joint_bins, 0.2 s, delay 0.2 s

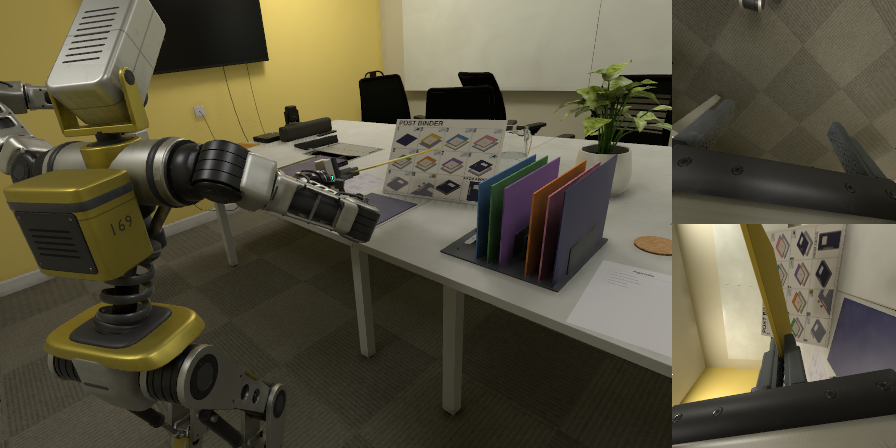R joints 45 40 -61 101 -29 -82 -21, 596 -290 200, 86 -51 -5, -20 -24 -95, 4. L joints -22 124 29 116 119 -79 38, 364 301 274, 0 0 -100, 0 100 0, 110. Torso joints 368. Base. Camera -517 -634 548, 86 32 -40, 31 -95 -10

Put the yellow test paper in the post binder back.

131 99 123 88 116 137 160 0 128 128 128 128 128 128 128 255 128 128 128 128
